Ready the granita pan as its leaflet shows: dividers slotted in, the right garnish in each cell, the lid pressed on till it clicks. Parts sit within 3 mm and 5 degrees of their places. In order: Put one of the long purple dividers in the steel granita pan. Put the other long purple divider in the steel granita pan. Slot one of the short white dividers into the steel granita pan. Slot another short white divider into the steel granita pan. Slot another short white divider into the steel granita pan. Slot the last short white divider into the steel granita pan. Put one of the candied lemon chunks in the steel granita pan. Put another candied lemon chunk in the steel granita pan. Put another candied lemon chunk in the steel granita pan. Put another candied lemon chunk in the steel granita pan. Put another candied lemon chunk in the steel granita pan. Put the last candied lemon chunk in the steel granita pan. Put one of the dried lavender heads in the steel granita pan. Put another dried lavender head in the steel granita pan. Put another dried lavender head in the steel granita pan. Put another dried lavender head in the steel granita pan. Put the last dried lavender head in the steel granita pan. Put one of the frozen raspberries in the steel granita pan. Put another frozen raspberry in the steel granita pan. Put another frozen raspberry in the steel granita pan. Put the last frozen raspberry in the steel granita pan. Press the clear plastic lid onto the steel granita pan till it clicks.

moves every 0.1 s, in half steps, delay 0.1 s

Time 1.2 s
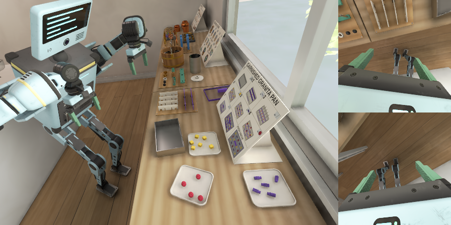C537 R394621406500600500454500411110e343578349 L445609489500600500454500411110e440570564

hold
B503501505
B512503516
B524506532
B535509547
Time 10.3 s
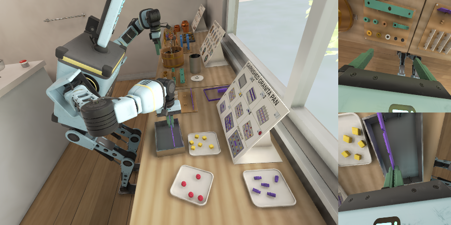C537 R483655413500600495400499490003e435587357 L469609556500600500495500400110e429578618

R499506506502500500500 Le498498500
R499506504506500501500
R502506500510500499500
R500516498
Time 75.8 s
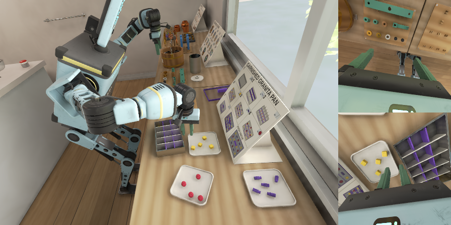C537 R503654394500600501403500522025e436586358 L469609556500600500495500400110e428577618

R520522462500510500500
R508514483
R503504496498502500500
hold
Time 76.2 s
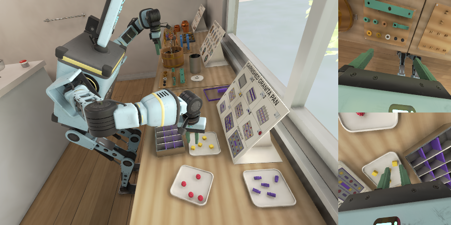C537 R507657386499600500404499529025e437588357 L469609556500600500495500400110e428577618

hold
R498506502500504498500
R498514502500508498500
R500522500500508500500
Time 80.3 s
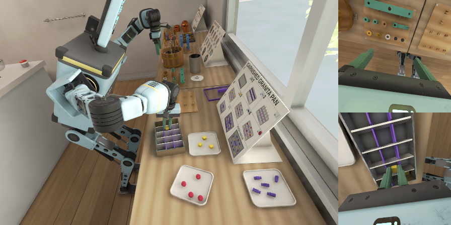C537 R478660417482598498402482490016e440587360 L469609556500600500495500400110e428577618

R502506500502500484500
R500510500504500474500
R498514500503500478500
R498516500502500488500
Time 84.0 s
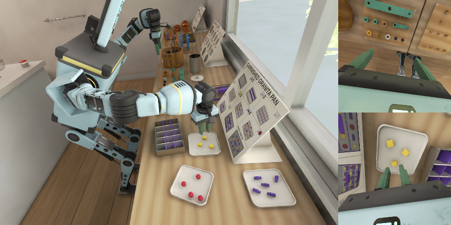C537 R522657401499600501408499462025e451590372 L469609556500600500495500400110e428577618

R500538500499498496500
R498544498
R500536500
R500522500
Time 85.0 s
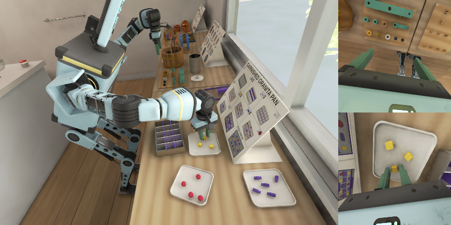C537 R522666401501600500408501461025e451594372 L469609556500600500495500400110e428577618

R500500500500500500497
hold
R500500500500500500497
hold
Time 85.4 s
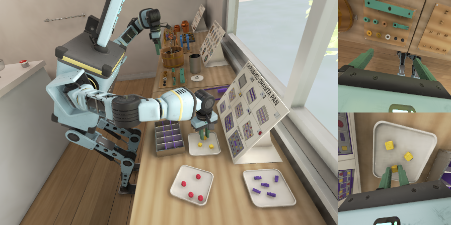C537 R522666401501600500408501461017e451594372 L469609556500600500495500400110e428577618

R500500500500500500497
hold
R500484500
R500452500500500500497
R488434498500502502500e489462490
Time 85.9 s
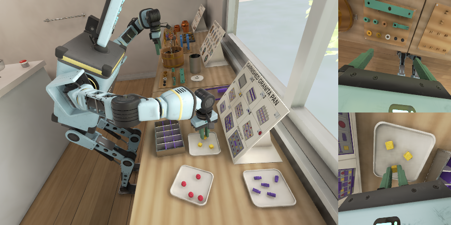C537 R522664400501600500408501461016e451594372 L469609556500600500495500400110e428577618

R466436497499506504500
R440456494499512508500
R417478490499518510500
R400492490498520512500
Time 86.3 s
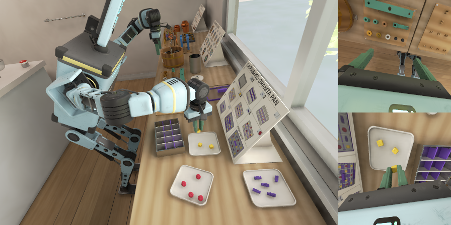C537 R512652400497600499406497467016e447587367 L469609556500600500495500400110e428577618

R394498491498522514500
R396500491498522514500e449492458
R398502490496520514500
R416508492496516512500
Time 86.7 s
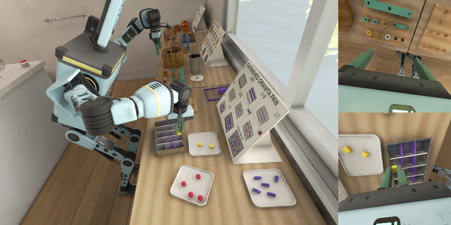C537 R490651398488599499402488483016e435585357 L469609556500600500495500400110e428577618

R444518494497512508500
R472518498499506506500
R490510499
R498502500
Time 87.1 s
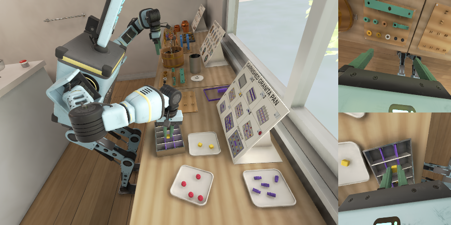C537 R479654397483599498402483490016e428587352 L469609556500600500495500400110e428577618

hold
hold
R500516500500502500500
R502530502500502502500
R502528500
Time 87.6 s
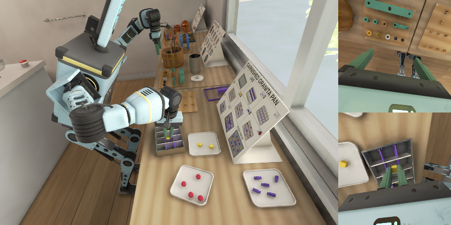C537 R479657397483598498402482491016e428587352 L469609556500600500495500400110e428577618

R502516500
R504508501501500496500
R506504501501500494500
R502506498500500484500
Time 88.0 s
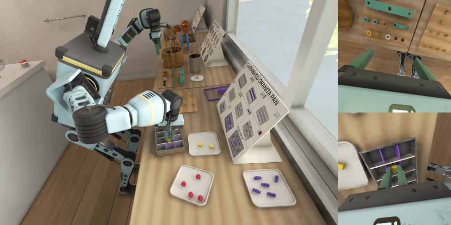C537 R480660397483599498402483491016e429589352 L469609556500600500495500400110e428577618

R500510500502500474500
R498514500503500478500
R498516500502500488500
R498516502501500494500
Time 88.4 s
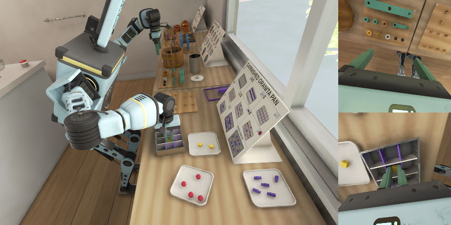C537 R480662397498600499400498490016e424591349 L469609556500600500495500400110e428577618

R500510500
R500506500
R500502500
hold
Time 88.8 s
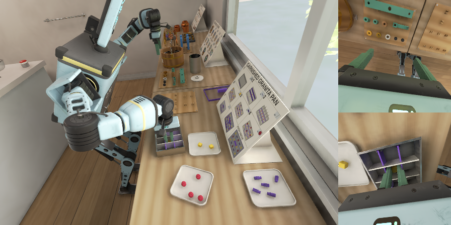C537 R480665397500600500400500490016e423592348 L469609556500600500495500400110e428577618

hold
R500500500500500500503
hold
hold
hold
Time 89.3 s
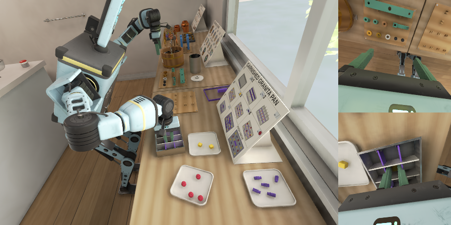C537 R480664397500600500400500490018e423592348 L469609556500600500495500400110e428577618

R500500500500500500497
hold
R500500500500500500497
hold
hold
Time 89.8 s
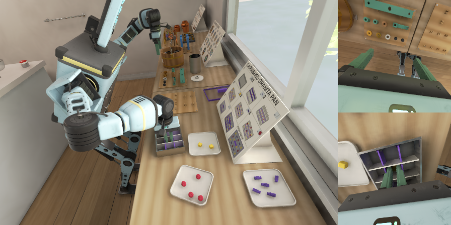C537 R480664397500600500400500490012e423592348 L469609556500600500495500400110e428577618

hold
R500468500e494482499
R502438498500502500500
R521444497500512500500
R541470494500524500513
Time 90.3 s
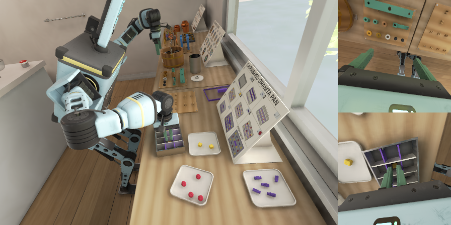C537 R480658397500600500400500491012e422589348 L469609556500600500495500400110e428577618

R556488490500530500500
R560496488500534500500
R562500491500536500500
R562502491500536500500e538492528
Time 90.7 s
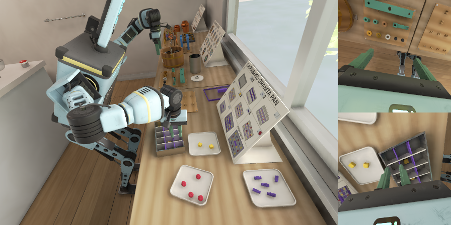C537 R491653395500600500401500513025e428587352 L469609556500600500495500400110e428577618

R562502489500534500500e538492530
R562502489500534498500
R560504490500534498500
R558504490500534500500
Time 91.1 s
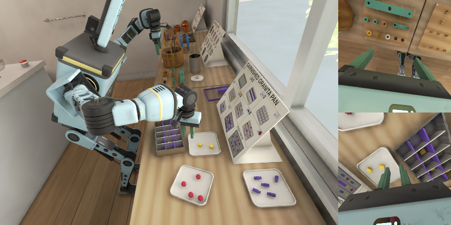C537 R505654392500600500408500539025e437586358 L469609556500600500495500400110e428577618

R546514492500526500500
R531520494500516498500
R513514496498508498500
hold
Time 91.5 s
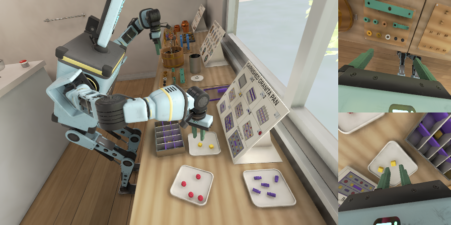C537 R515657391500600501417500556025e443588364 L469609556500600500495500400110e428577618

R500500502500500500500
hold
hold
R500520498500496500500
